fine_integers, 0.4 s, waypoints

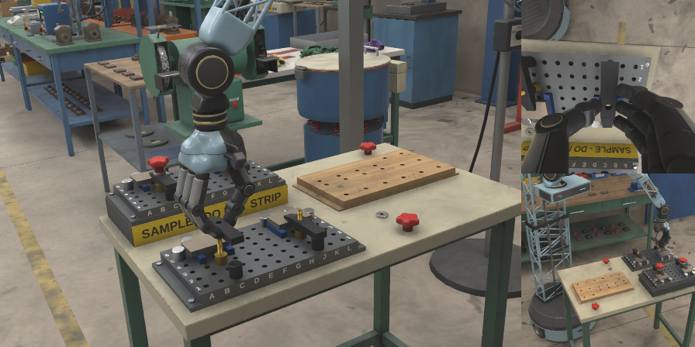R 673 465 116, 0 1 -100, 37 93 1, 20, tips 0 -22 175, 30 21 177, 0 21 177, -30 21 177. Camera -29 1169 570, 60 -72 -35, -78 -63 -6
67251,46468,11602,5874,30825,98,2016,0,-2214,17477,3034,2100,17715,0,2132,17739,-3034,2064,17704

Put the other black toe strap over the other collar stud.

67347,46471,9457,6014,30863,632,506,0,-249,16718,3034,893,17267,0,859,17302,-3034,970,17335
